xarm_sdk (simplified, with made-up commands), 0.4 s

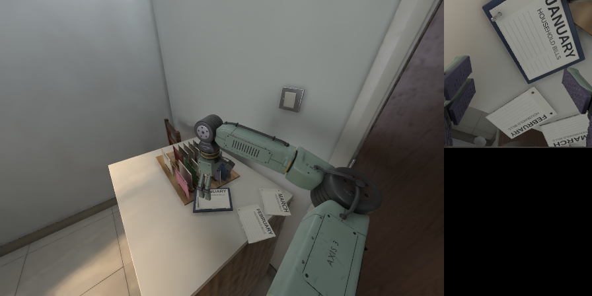R 653 141 134, 3 1 -100, 98 -21 2, 95. Base. Camera 245 18 552, 85 17 -50, 20 -98 0
arm.set_servo_cartesian([652.6, 140.9, 134.5, 178.6, -1.1, 77.6])
arm.set_gripper_position(675)
base.move(0.0, 0.0, 0.0)

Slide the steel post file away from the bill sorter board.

arm.set_servo_cartesian([668.0, 203.1, 142.7, 178.1, -1.6, 94.9])
